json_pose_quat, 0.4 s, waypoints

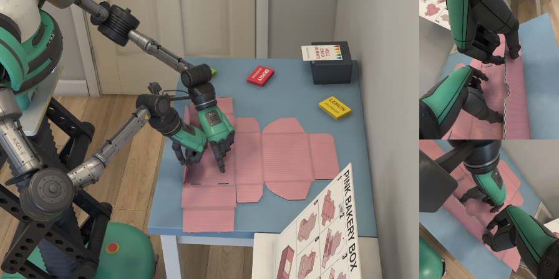R 412 -79 910, -17 -5 -98, 95 27 -18, 0, tips 16 37 123, 16 56 124, 7 45 63, -10 43 56, -22 42 51. L 472 -16 865, 1 -1 -100, -52 85 -1, 61, tips 14 6 124, 15 -96 126, 6 -44 71, -10 -41 63, -21 -39 57. Base. Camera 623 -1271 2080, -9 73 -67, 100 8 -5
{"right": {"position": [0.412, -0.079, 0.910], "rotation": [0.054, -0.601, -0.794, 0.071], "gripper": 0.000, "thumb": [0.016, 0.037, 0.123], "index": [0.016, 0.056, 0.124], "middle": [0.007, 0.045, 0.063], "ring": [-0.010, 0.043, 0.056], "little": [-0.022, 0.042, 0.051]}, "left": {"position": [0.472, -0.016, 0.865], "rotation": [0.002, -0.272, 0.962, -0.005], "gripper": 0.061, "thumb": [0.014, 0.006, 0.124], "index": [0.015, -0.096, 0.126], "middle": [0.006, -0.044, 0.071], "ring": [-0.010, -0.041, 0.063], "little": [-0.021, -0.039, 0.057]}, "base": [0.000, 0.000, 0.000]}

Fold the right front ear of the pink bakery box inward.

{"right": {"position": [0.400, -0.080, 0.910], "rotation": [0.010, -0.604, -0.797, 0.008], "thumb": [0.017, 0.049, 0.119], "index": [0.018, 0.045, 0.120], "middle": [0.007, 0.044, 0.063]}, "left": {"position": [0.470, -0.011, 0.846], "rotation": [-0.001, -0.272, 0.962, 0.002], "gripper": 0.045, "thumb": [0.015, -0.002, 0.125], "index": [0.015, -0.091, 0.126], "middle": [0.006, -0.044, 0.068], "ring": [-0.010, -0.041, 0.060], "little": [-0.021, -0.040, 0.055]}}
